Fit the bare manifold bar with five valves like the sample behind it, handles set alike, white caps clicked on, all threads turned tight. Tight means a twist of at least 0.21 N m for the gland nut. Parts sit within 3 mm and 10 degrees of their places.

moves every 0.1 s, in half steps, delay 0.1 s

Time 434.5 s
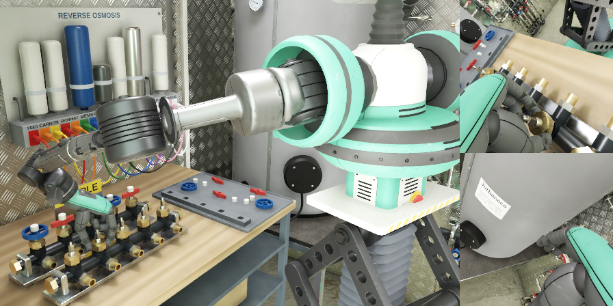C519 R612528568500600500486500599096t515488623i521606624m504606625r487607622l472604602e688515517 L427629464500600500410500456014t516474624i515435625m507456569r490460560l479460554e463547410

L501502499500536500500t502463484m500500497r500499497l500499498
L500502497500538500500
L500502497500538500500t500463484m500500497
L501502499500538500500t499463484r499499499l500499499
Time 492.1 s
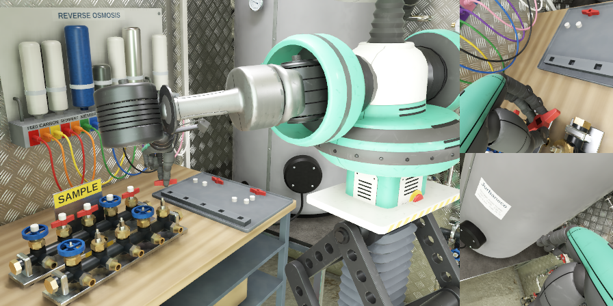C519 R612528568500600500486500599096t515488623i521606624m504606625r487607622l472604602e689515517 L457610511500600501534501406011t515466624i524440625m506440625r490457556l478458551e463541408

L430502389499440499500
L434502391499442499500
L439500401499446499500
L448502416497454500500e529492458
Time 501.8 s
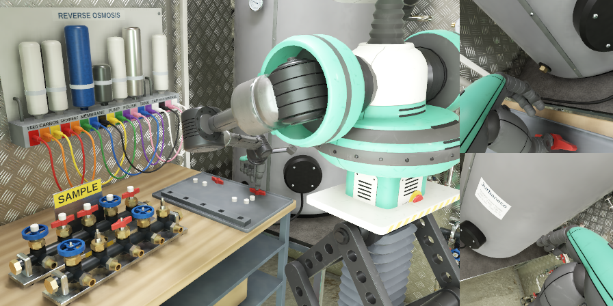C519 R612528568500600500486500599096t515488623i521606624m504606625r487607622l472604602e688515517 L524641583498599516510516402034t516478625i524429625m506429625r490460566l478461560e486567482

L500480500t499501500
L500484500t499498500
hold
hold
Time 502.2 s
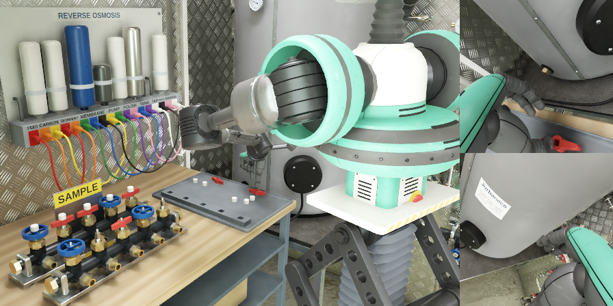C519 R612528568500600500486500599096t515488623i521606624m504606625r487607622l472604602e688515517 L524637583498599516510516402035t515479625i524429625m506429625r490460566l478461560e484566482

hold
L506508506
L508514511
L510516510
L504514504
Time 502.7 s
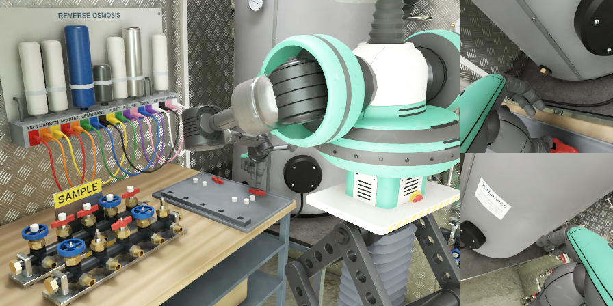C519 R612528568500600500486500599096t515488623i521606624m504606625r487607622l472604602e688515517 L525639584498599516510516402034t515478625i524429625m506429625r490460566l478461560e486567483

L500512500
L497508500
hold
hold
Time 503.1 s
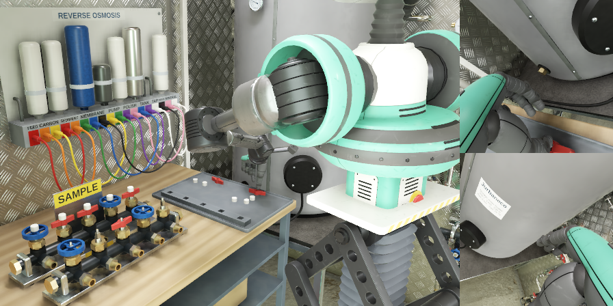C519 R612528568500600500486500599096t515488623i521606624m504606625r487607622l472604602e688515517 L525641584498599516510516402034t515478625i524429625m506429625r490460566l478461560e487568483

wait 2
L499506499
Lt500500499
hold
L497506500
L493502499t500501500
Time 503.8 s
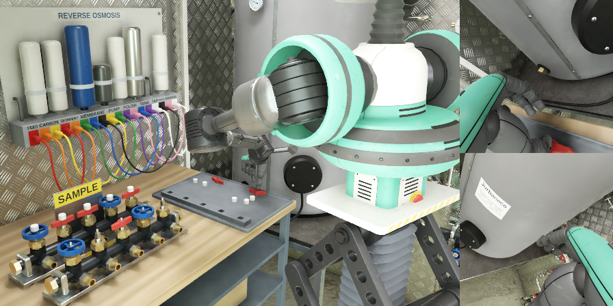C519 R612528568500600500486500599096t515488623i521606624m504606625r487607622l472604602e688515517 L525641584498599515510516402033t515477624i524429625m506429625r490460566l478461560e487568483

L489500497t500501501
L484500496
L486500497e492492494
L487500496
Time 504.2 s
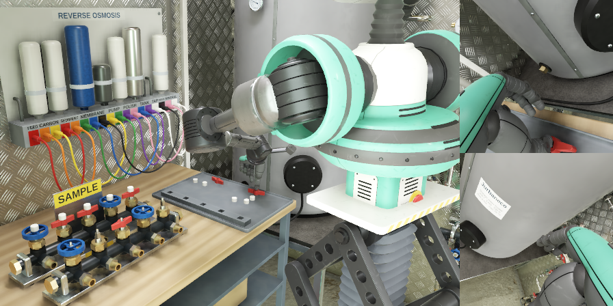C519 R612528568500600500486500599096t515488623i521606624m504606625r487607622l472604602e688515517 L523641584498599515510516402034t515477624i524429625m506429625r490460566l478461560e486568482

L492500497
L496500499
L499498499
L500492500
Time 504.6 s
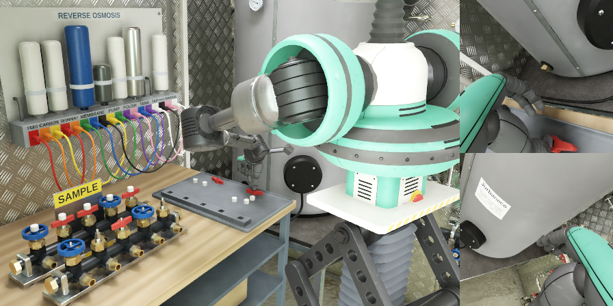C519 R612528568500600500486500599096t515488623i521606624m504606625r487607622l472604602e688515517 L522641583498599516510516402034t515477624i524429625m506429625r490460566l478461560e485567482

L500486500
L500480500
L501480499
L500486500
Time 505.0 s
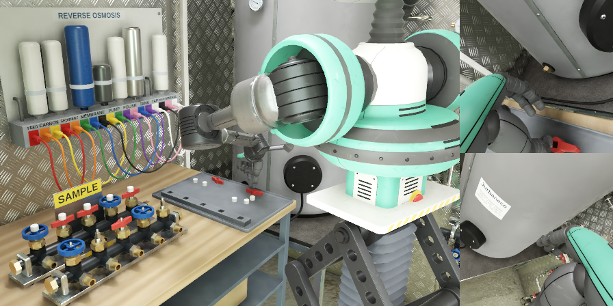C519 R612528568500600500486500599096t515488623i521606624m504606625r487607622l472604602e688515517 L522638583498599516510516402034t515478624i524429625m506429625r490460566l478461560e484566482

hold
hold
L500500500
Lt500497500i500503500m500502500
L500496497497510500500i500501500m500501500
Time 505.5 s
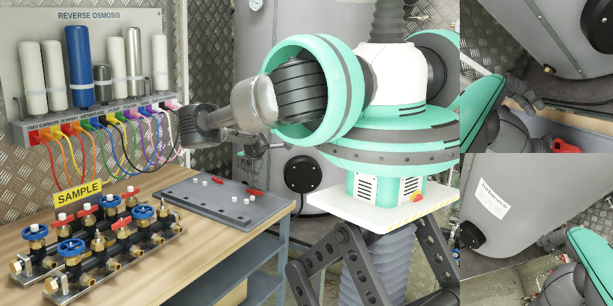C519 R612528568500600500486500599096t515488623i521606624m504606625r487607622l472604602e688515517 L522637583498599516510516402034t515478624i524429625m506429625r490460566l478461560e484565481

L501492493490524501500t500493499i500503500m500503500r500500499l501500499
L502490487487540504500t500499500i500501500m501500500r500499500l501500500
L503490483487550504500t500496499i500503499m500502499e484444513
L502492482487554501500t500501500i500502500m500502500r500500501
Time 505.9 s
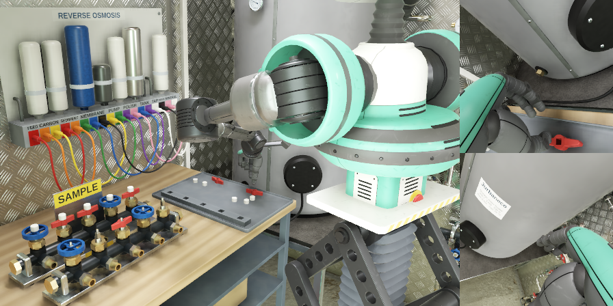C519 R612528568500600500486500599096t515488623i521606624m504606625r487607622l472604602e688515517 L522636582498599511495511401027t515473624i524432625m506431625r490460565l479461559e482561482

L502492484489552500500t500498500m500501500r500501500
L501500490489540500500t500494499i499503500m500502500r500500498l500500498
L501506493490526499500t500501500i500500501m500500501r499500500l499500500
L501506496493514499500i500499500r500500501l500500501
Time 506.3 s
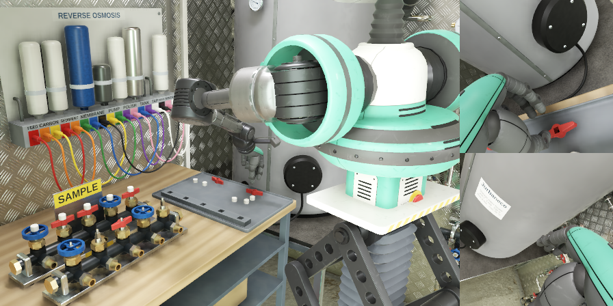C519 R612528568500600500486500599096t515488623i521606624m504606625r487607622l472604602e688515517 L522635578499600503462503408022t515470624i524434625m506433625r490460565l479461559e481552485

Lr500500501l500500501
L501500499
hold
L500502500
L500516500500504500500
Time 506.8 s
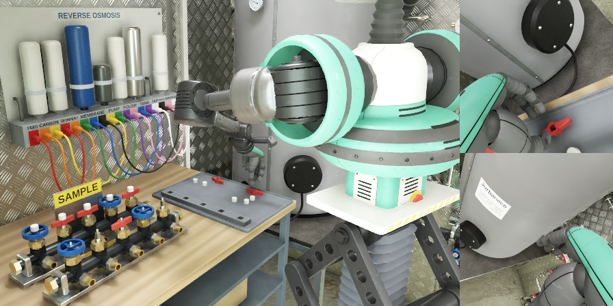C519 R612528568500600500486500599096t515488623i521606624m504606625r487607622l472604602e688515517 L523636578500600500456500410025t515473624i524433625m506433626r490460566l478461560e482553485

L501530499500508500500
L503536497
L501534499
L500530500e513514504
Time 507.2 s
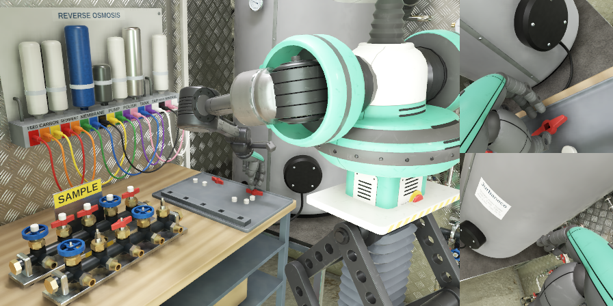C519 R612528568500600500486500599096t515488623i521606624m504606625r487607622l472604602e688515517 L523641577500600500453500412026t515473624i524433625m506433626r490460566l478461560e483557485

L500524500e511510506
L500514500
hold
hold
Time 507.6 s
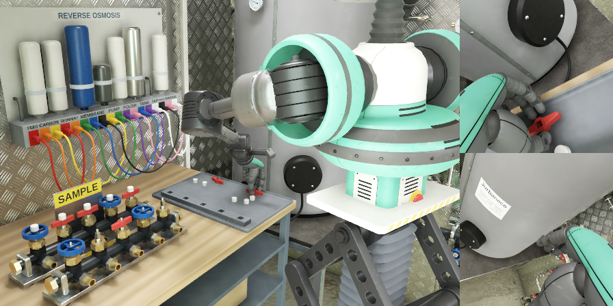C519 R612528568500600500486500599096t515488623i521606624m504606625r487607622l472604602e688515517 L523645578500600500453500412024t515473624i523434625m506434625r490460566l478461560e485559486

hold
L499500499t500498500i500501500m500502500
L499496499t500496500i500504500m500504500
L500496500m500505500
Lt500497500i500504500m500505500
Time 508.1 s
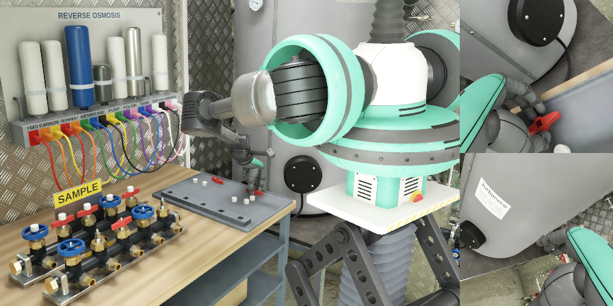C519 R612528568500600500486500599096t515488623i521606624m504606625r487607622l472604602e688515517 L523645577500600500453500412021t515471624i523435625m506436625r490460566l478461560e485559486

Lt500497500i500504500m500505500
Li500504500m500505500
Lt500502500i500504500m500500499
L499496499t500499500i500501500m500501499
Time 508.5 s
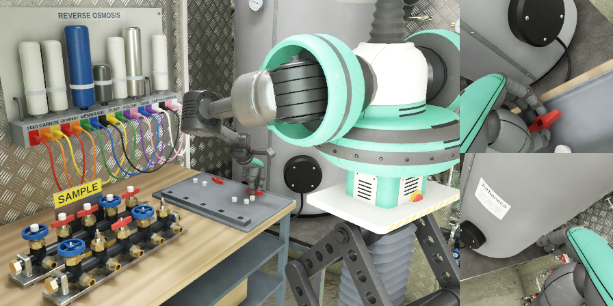C519 R612528568500600500486500599096t515488623i521606624m504606625r487607622l472604602e688515517 L523645577500600500453500412014t515469624i524440625m506441626r490460566l478461560e485559486

L497478494t500493499m500503499r500500499l500500499
L490460487500496500500t501490498i499502499m500505499r500500497l501500497
L466452463500486500500
L443456433500476500500t500491498i499505499m500506498r500500497l501499497
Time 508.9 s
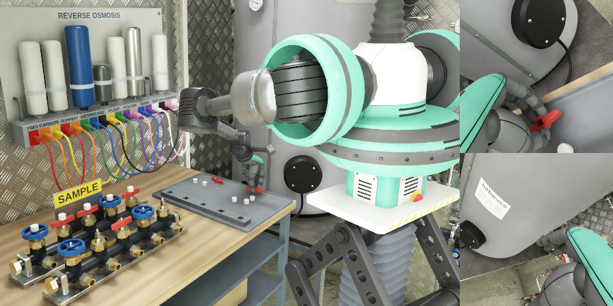C519 R612528568500600500486500599096t515488623i521606624m504606625r487607622l472604602e688515517 L522641576500600500454500411013t516468624i524440626m506442626r490460565l479461558e482556485

L424458412500468500500i500505498r500500497l501499497
L417458402499464499500t500490497i499506498m499506497r500500497e426458399
L414456399499462499500t500488496m499507497r500500497l500500498e434466388
L416454398499464499500r500499497l500500498
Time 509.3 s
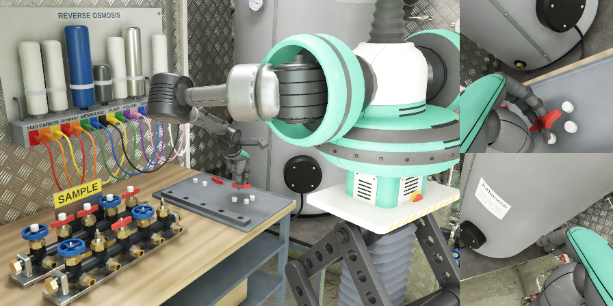C519 R612528568500600500486500599096t515488623i521606624m504606625r487607622l472604602e688515517 L508632561500600501473501404012t516469625i524441625m506443625r490460561l479460555e468546469

L416454398497464500500l500500498
L414454399497462500500
L414454399497462500500m500506497r500499498l500499499
L414456399499464499500e495476376
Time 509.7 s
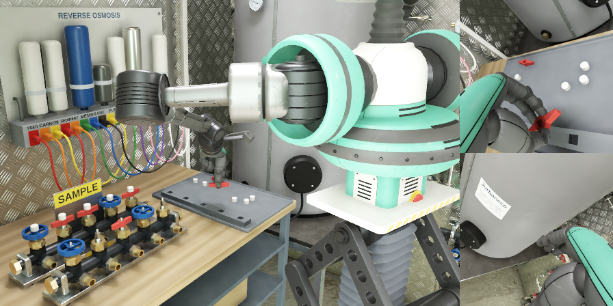C519 R612528568500600500486500599096t515488623i521606624m504606625r487607622l472604602e689515517 L491623540500600501498501400011t516468624i523441625m506443625r490459558l479460552e459542443

L414456399499464501500
L414458399499462501500r499499499l500499499
L413466398497462500500
L410476395499462499500
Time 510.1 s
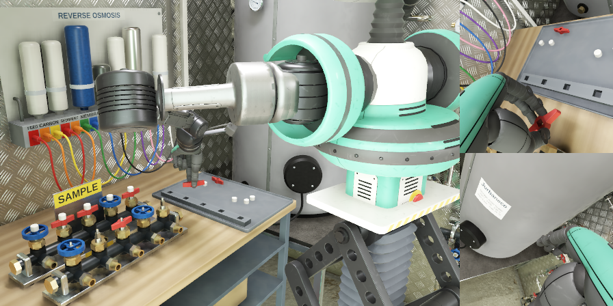C519 R612528568500600500486500599096t515488623i521606624m504606625r487607622l472604602e689515517 L474614520500600501524501403011t516468624i523441625m506443625r490458556l478459552e460538417

L407488395499462499500
L409496393497462500500
L409500393497460500500
L410502395497460500500e556504425
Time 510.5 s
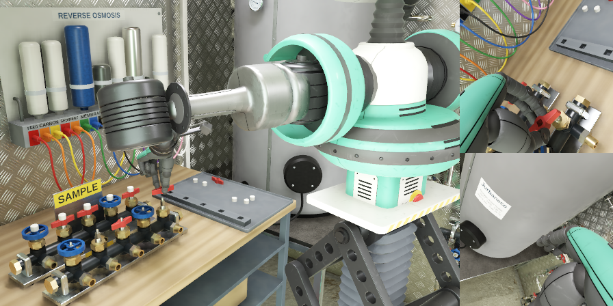C519 R612528568500600500486500599096t515488623i521606624m504606625r487607622l472604602e689515517 L456610499500600501549501413011t516468624i523441625m506443625r490458556l478458551e469538395

L409500396500462500500e554506435
L410500397500462500500e551506444
L419500403500464500500e543502458
L429504416499468501500e531502472
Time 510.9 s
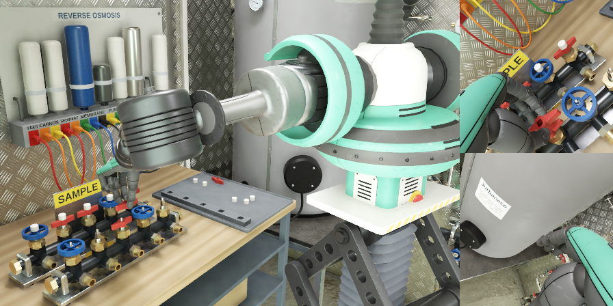C519 R612528568500600500486500599096t515488623i521606624m504606625r487607622l472604602e688515517 L438610478500600501571500429011t516468624i523441625m506443625r490458556l478458551e480539381

L450514443499480501500
L473524470499488501500
L492522489
hold
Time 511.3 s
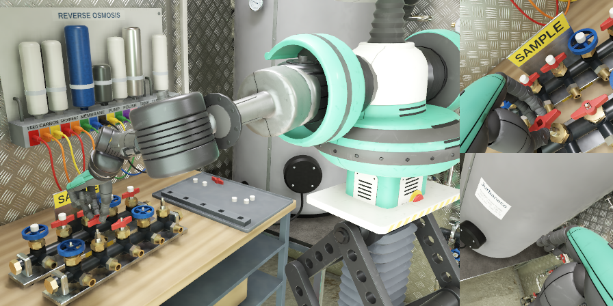C519 R612528568500600500486500599096t515488623i521606624m504606625r487607622l472604602e689515517 L427613465500600500581500442011t516468624i523441625m506443625r490458556l478458551e484539378

hold
hold
hold
L499502499500508500500
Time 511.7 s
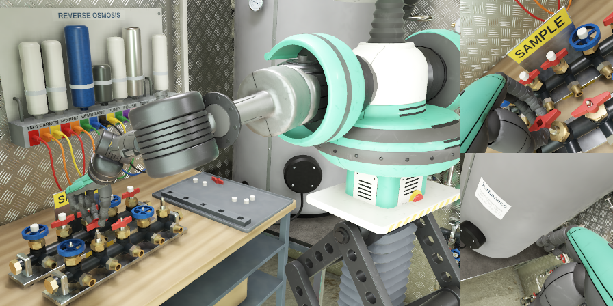C519 R612528568500600500486500599096t515488623i521606624m504606625r487607622l472604602e689515517 L427614464500600500582500442011t516468624i523441625m506443625r490458556l478458551e484539378

L499504499500514503500
L497504497501518504500
L500506497501518504500
L500510497
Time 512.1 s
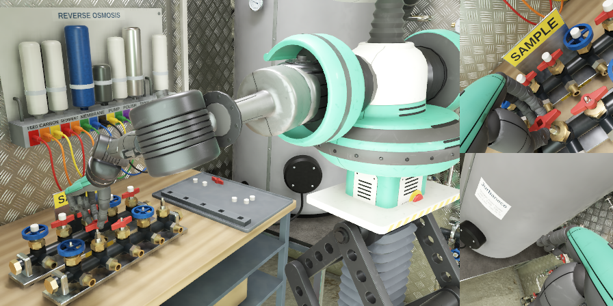C519 R612528568500600500486500599096t515488623i521606624m504606625r487607622l472604602e689515517 L426615464498600500576502435011t516468624i523441625m506443625r490458556l478458551e484539377

L500514500t499489497r500499500
L500512500
L500510500
L500510500
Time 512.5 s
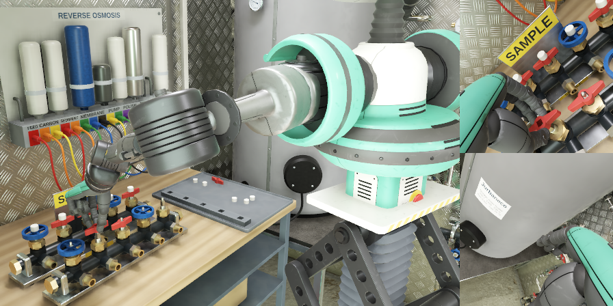C519 R612528568500600500486500599096t515488623i521606624m504606625r487607622l472604602e689515517 L426618464497600501574503432011t515468624i523441625m506443625r490457556l478458551e484538378

L500508500
L500506500
L500508500
hold
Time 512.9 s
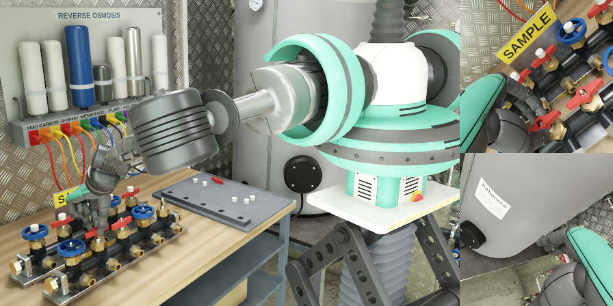C519 R612528568500600500486500599096t515488623i521606624m504606625r487607622l472604602e689515517 L426619464497600501574502433011t515468624i523441625m506443625r490457556l478458551e483538378

hold
hold
L500504500
L500510500
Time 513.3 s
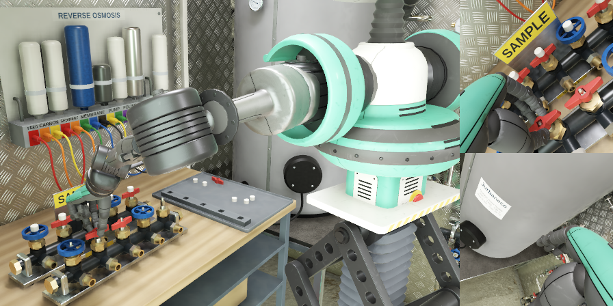C519 R612528568500600500486500599096t515488623i521606624m504606625r487607622l472604602e689515517 L426620464497600501574503433011t515468624i523441625m506443625r490457556l478458551e483538378

L500514500
L499512501
hold
L500504500i500504499
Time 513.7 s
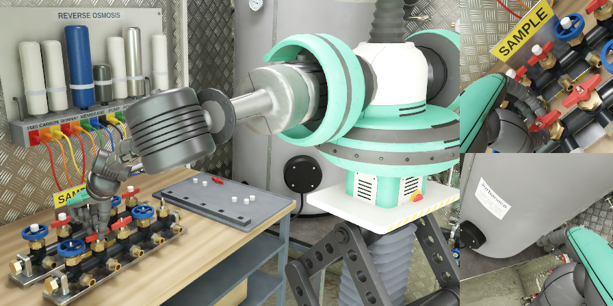C519 R612528568500600500486500599096t515488623i521606624m504606625r487607622l472604602e689515517 L426622464497600501574503432011t515469624i523442625m506443625r490457556l478458551e482539379

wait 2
Lt500494499i500502500m500503499
Lt501500500i499500500m500500501
Lt500501500i499499500m500499500
Lt500501500i500498500m500498500
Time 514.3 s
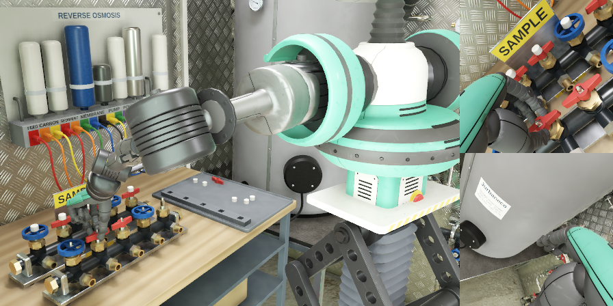C519 R612528568500600500486500599096t515488623i521606624m504606625r487607622l472604602e689515517 L426622464497600501574503432013t514469625i524441626m506443625r490457556l478458551e482539379

Lt500502500i500497500m500498500
Lt500502500i500497500m500497500
Lt500507500i500492500m500490500r500502503l500501503
Lt500504500r500503504
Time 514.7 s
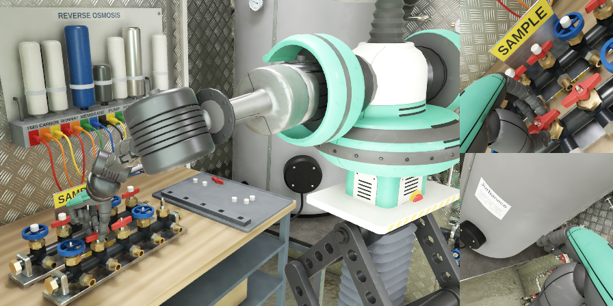C519 R612528568500600500486500599096t515488623i521606624m504606625r487607622l472604602e689515517 L426623464497600501574502433018t514472625i523438626m506440625r490457556l478458551e482539379

Lt501502500i500495500r500502506l501502506
Ll500501503
Li500499500l500500503
Lr500500502l500500502
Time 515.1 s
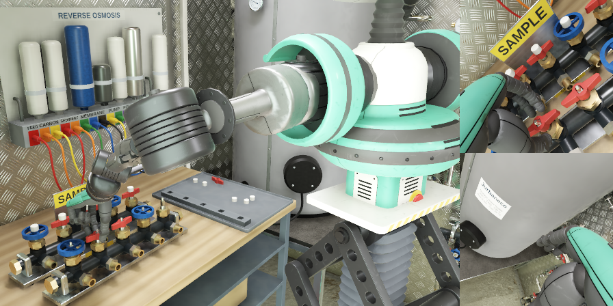C519 R612528568500600500486500599096t515488623i521606624m504606625r487607622l472604602e689515517 L426623464497600501574502432030t515476625i523431626m506431625r490460562l478460556e482539379

Lr500500502
Lr500500502
L500486500r500500502l501500501
L500464500
L500440500500500497500e519502485
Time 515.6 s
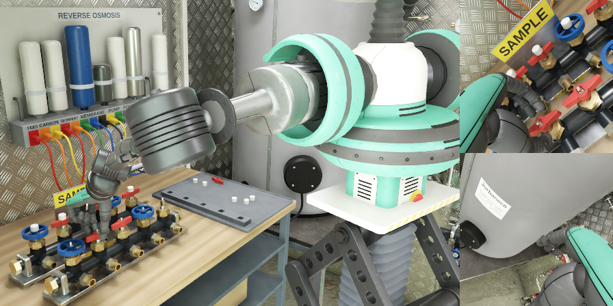C519 R612528568500600500486500599096t515488623i521606624m504606625r487607622l472604602e689515517 L426621464497600501574503433030t515476625i523431626m506431625r490460566l479460559e483539379

L500420500e521504482
L500416500499502496500
L500430500
L500458500
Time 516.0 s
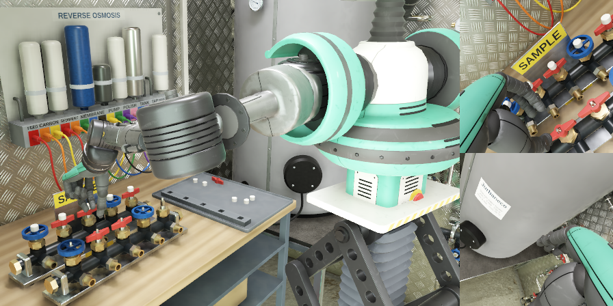C519 R612528568500600500486500599096t515488623i521606624m504606625r487607622l472604602e689515517 L426605464499600500573501432030t515476625i523431626m506431625r490460566l479460559e487539376

hold
L499496501
hold
hold
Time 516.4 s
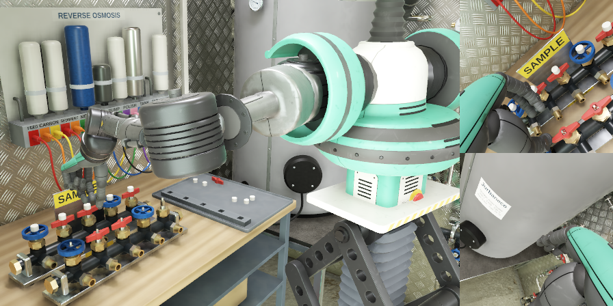C519 R612528568500600500486500599096t515488623i521606624m504606625r487607622l472604602e689515517 L426602464500600500573500432030t515476625i523431626m506431625r490460566l479460559e487538375

R500502500e499502499 L500498500e500504500
R500506500e499508499 Le501508499
R500514500e497518500 Le504516499
R499522501e497526500 L500498500e504524499
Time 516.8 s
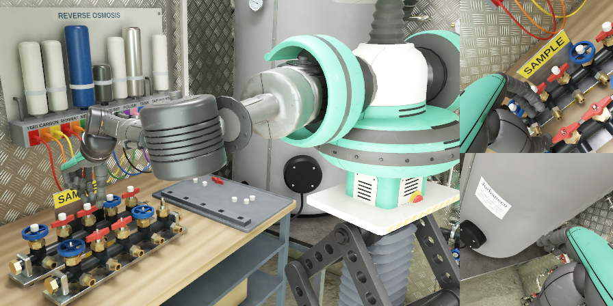C519 R612529568500600500486500599096t515488623i521606624m504606625r487607622l472604602e688515517 L426602464500600500573500432030t515476625i523431626m506431625r490460566l479460559e487539375

R499530501e497532500 Le506532497
R500536500e497538500 Le507538499
R500538500e499542499 Le506540500
R500540500e497544497 Le506542500
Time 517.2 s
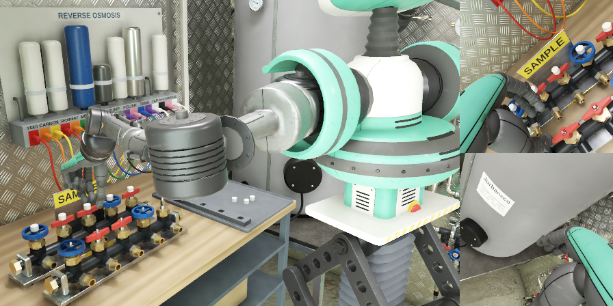C519 R612536568500600500486500599096t515488623i521606624m504606625r487607622l472604602e688521516 L426602464500600500573500432030t515476625i523431626m506431625r490460566l479460559e488545375

R501540501e496544499 Le504542501
R501540501e496542496 Le504540501
R500538500e496540496 Le503538503
R501532499e494540497 Le501538504
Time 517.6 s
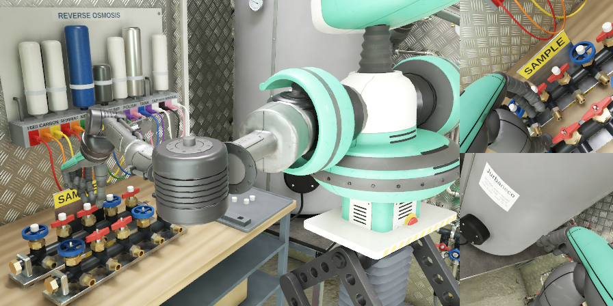C519 R612544568500600500486500599096t515488623i521606624m504606625r487607622l472604602e688530516 L426602464499600500573500432030t515476625i523431626m506431625r490460566l479460559e489553375

R501526499e496534499 L500500500e501532504
R501518499e496524499 Le500524503
R501510499e497514497 L500500500
hold
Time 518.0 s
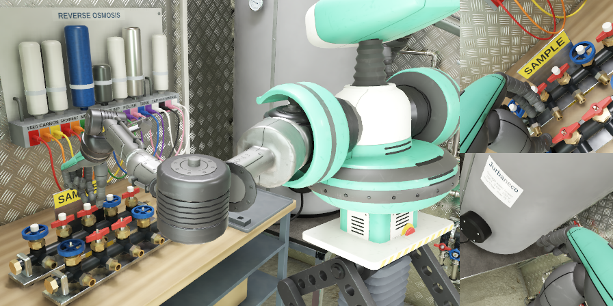C519 R612549568500600500486500599096t515488623i521606624m504606625r487607622l472604602e687537515 L426602464499600500573500432030t515476625i523431626m506431625r490460566l479460559e490560375

hold
hold
hold
hold
hold
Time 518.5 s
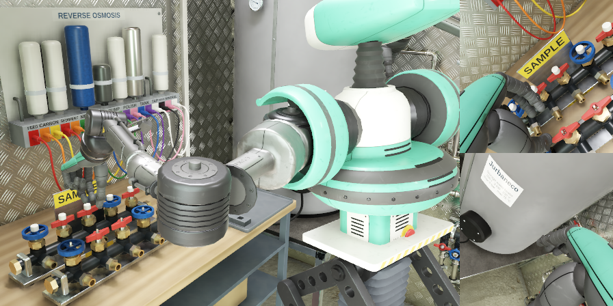C519 R612549568500600500486500599096t515488623i521606624m504606625r487607622l472604602e687538515 L426602464500600500573500432030t515476625i523431626m506431625r490460566l479460559e490561376

L499500499 B500499500
L496500496 B501498500
R500500500 L494500494 B501496500
L493500493 B501494500
L490500490 B501493500
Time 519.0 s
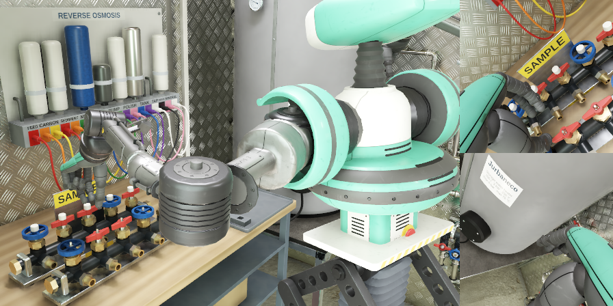C519 R612549569500600500486500599096t515488623i521606624m504606625r487607622l472604602e687538516 L426602464500600500573500432030t515476625i523431626m506431625r490460566l479460559e490561376

L490498487 B502492500
L487500484 B503490500
L485500484 B503489500
L483500483 B503488500
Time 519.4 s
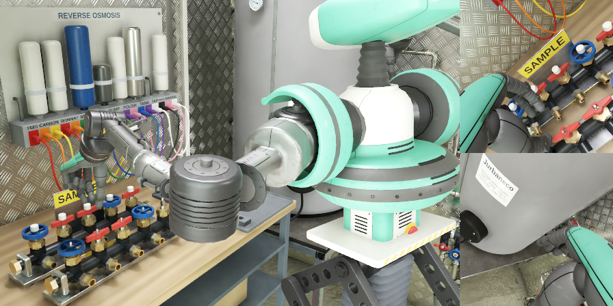C519 R615549571500600500486500599096t515488623i521606624m504606625r487607622l472604602e690538518 L426602463500600500573500432030t515476625i523431626m506431625r490460566l479460559e493561378

L483500480 B503487500
L482500476 B503485501
L480500477 B503485501
L480498477 B504484500
